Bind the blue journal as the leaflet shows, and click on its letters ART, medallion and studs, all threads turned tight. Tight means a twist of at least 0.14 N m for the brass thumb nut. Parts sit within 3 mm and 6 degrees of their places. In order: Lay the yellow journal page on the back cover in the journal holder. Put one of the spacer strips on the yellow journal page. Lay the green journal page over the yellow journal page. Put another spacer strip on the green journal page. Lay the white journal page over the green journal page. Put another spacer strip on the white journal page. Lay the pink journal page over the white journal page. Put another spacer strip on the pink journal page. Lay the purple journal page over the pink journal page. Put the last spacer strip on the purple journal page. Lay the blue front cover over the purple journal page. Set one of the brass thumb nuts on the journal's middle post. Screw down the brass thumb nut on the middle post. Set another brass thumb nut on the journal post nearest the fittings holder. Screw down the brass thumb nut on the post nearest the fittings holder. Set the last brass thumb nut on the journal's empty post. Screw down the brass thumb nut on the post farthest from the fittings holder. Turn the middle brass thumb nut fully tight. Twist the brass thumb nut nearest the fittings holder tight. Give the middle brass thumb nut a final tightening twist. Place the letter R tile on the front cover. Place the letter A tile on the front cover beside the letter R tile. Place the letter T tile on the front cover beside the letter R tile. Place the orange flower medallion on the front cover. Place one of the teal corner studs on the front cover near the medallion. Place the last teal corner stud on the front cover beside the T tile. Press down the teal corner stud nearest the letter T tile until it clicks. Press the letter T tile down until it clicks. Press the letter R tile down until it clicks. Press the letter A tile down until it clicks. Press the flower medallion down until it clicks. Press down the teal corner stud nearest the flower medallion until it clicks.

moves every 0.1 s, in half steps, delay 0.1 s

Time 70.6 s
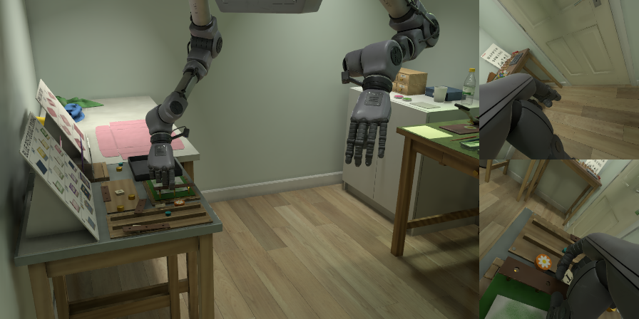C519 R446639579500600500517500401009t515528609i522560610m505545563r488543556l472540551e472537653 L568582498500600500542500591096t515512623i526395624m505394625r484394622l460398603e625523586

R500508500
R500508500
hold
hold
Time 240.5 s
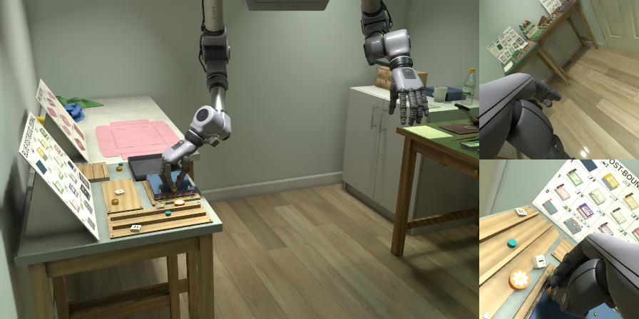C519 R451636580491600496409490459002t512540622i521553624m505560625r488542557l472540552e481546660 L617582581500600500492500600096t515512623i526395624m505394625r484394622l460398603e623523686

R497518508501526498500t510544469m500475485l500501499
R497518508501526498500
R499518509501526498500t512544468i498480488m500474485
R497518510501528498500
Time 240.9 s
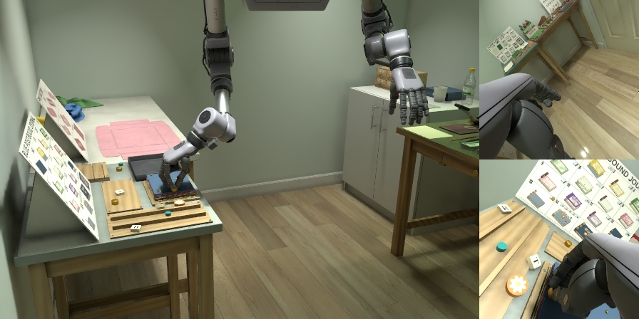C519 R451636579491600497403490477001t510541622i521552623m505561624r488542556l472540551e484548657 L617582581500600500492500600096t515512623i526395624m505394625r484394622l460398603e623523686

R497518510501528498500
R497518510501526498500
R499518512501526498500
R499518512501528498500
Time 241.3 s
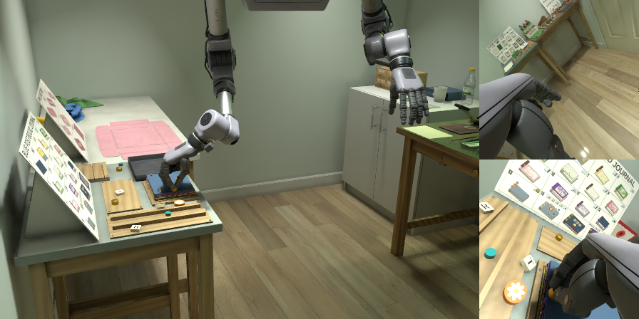C519 R451636579490599499401490496000t509541621i521551623m505561624r488542556l472541551e485550652 L617582581500600500492500600096t515512623i526395624m505394625r484394622l460398603e623523686

R501518513501528498500
R501518513501528498500
R500518514502526497500
R501518516502526497500
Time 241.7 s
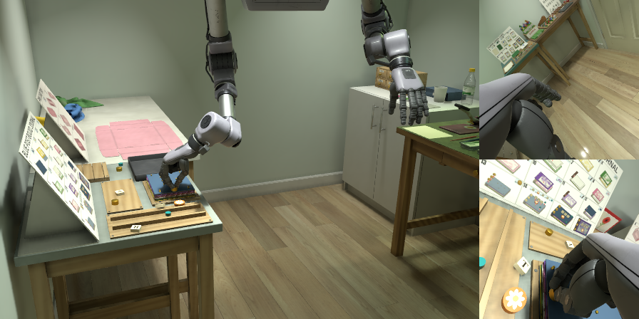C519 R450636579490599501402490517000t507541621i520547620m505562624r488542556l472541551e486553647 L617581581500600500492500600096t515512623i526395624m505394625r484394622l460398603e623523686

R501518516501528498500
R501518516500528497500i500495497
R501518516501528496500
R502518514502526497500
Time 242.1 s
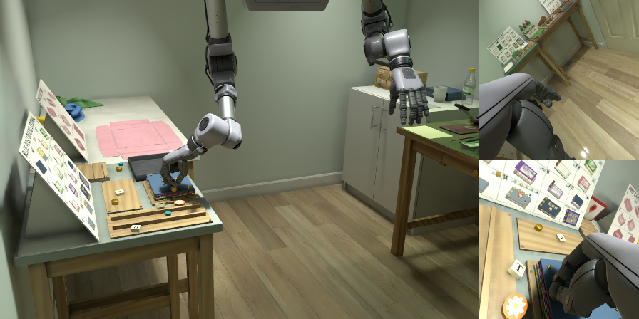C519 R450636579490600502406490533000t508542621i520538615m505562624r488542556l472541551e486554643 L617582581500600500492500600096t515512623i526395624m505394625r484394622l460398603e623523686

R504518515502520497500
R504518515501514496500
R504518515501512496500
R504518515501510498500
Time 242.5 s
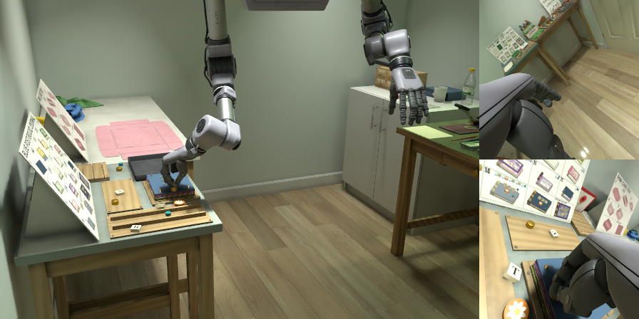C519 R450636579491600503410490543000t508543621i520538615m505563624r488542556l472541551e485555640 L617582581500600500492500600096t515512623i526395624m505394625r484394622l460398603e623523686

R504518515501510498500
R504518515501510496500
R504518515501508496500
hold
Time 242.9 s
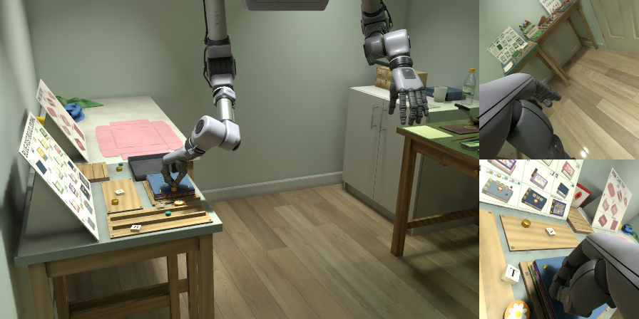C519 R450636579491600504413490548000t508543621i520537615m505563624r488542556l472541551e485556638 L617582581500600500492500600096t515512623i526395624m505394625r484394622l460398603e623523686

hold
R504512515500500497500t514538474i500501500m500474486
R504506515t510520491i501511506m500485494r500499504l500498503
R504502515t507495501i502524509m500498499r500497507l501497506
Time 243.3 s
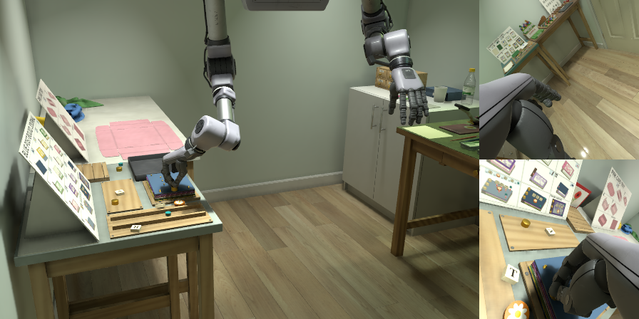C519 R450636579491600504412491547000t508543621i520540617m505563625r488542557l472540552e485556639 L617582581500600500492500600096t515512623i526395624m505394625r484394622l460398603e623523686

R502500514t505485504i502526509m500503501r500499506l500498506
R500494510t506483504i502521506m500504501r500500506l500499505
R499490504i501516504r500500504l500500503
R498486499t501496500i500505501l500500502
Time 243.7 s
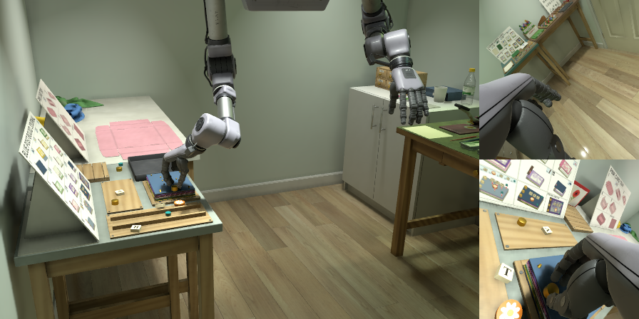C519 R451634581492600504413491548026t516526625i522567625m505566626r489540566l473538559e485555641 L617581581500600500492500600096t515512623i526395624m505394625r484394622l460398603e623523686

R500488500i500501500
R500494500t499501500i500499500
hold
hold
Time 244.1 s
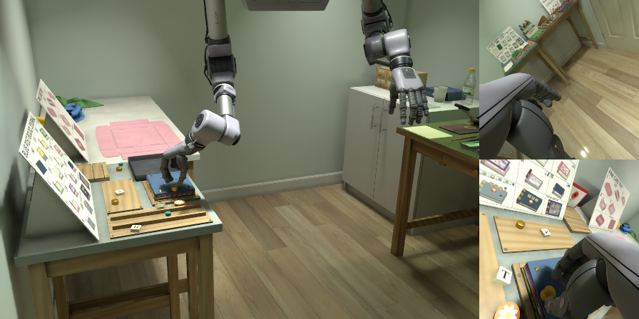C519 R451632581492600504413491548025t515527625i522567626m505567626r489540566l473538559e485555641 L617581581500600500492500600096t515512623i526395624m505394625r484394622l460398603e623523686

R473488496501494498500t500499500i500501500m500501500
R443476491500486497500
R410478485498480496500
R394488484496476495500
